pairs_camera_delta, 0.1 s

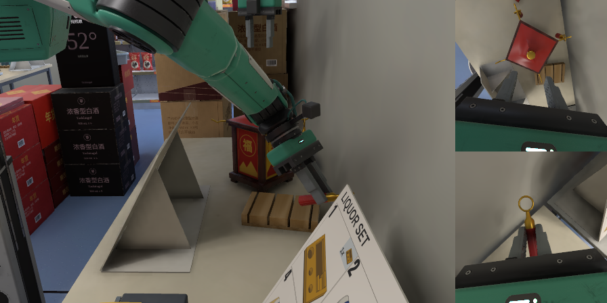R 180 82 764, 53 84 -11, -62 30 -72, 16. L 90 -300 1117, 4 94 33, 84 14 -52, 48. Base. Camera 528, -4 -94 -35

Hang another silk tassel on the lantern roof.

R: position x=-6 y=-41 z=+11 rotation rx=-5.5 ry=-13.5 rz=-13.6 grip=-16 | L: position x=+0 y=+0 z=-1 rotation rx=+0.1 ry=+0.0 rz=-0.1 | base forward=+0 left=+0 turn_left=+0.0
